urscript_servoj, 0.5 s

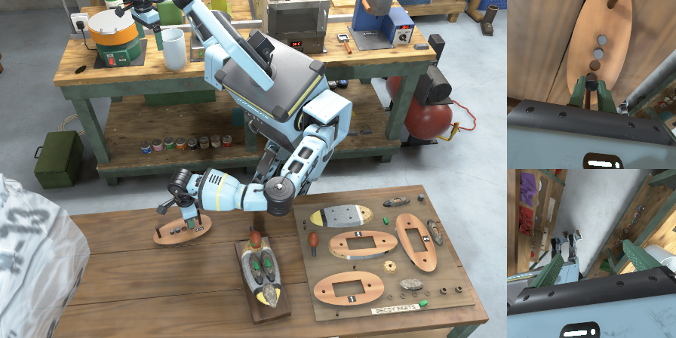R joints 36 130 29 97 -40 114 -153, 308 -392 444, 0 0 -100, 0 -100 0, 110. L joints 112 21 -86 80 85 -92 37, 568 95 49, 0 0 -100, -37 -93 0, 22. Torso joints 397. Base. Camera 965 854 1221, -46 -49 -74, -72 69 -1
servoj([0.6291, 2.2693, 0.5123, 1.7014, -0.7004, 1.9972, -2.6730]) # right
rq_move(0) # right
servoj([1.9603, 0.3652, -1.4937, 1.4043, 1.4790, -1.6042, 0.6517]) # left
rq_move(204) # left
set_torso([0.397])
set_base([0.000, 0.000, 0.0000])

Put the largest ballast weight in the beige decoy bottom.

servoj([1.9468, 0.3678, -1.4978, 1.4093, 1.4686, -1.5932, 0.6546]) # left
rq_move(227) # left
set_base([0.000, 0.000, 0.0001])
